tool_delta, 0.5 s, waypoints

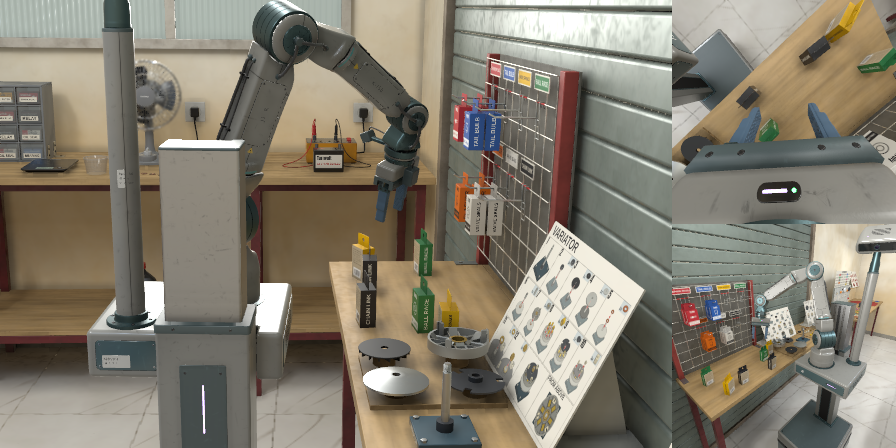R 122 432 1861, -12 96 24, 54 -15 83, 68. Base. Camera 674, 0 24 97, 100 -1 0

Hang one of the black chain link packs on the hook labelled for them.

R498438540536526448501 B500500500
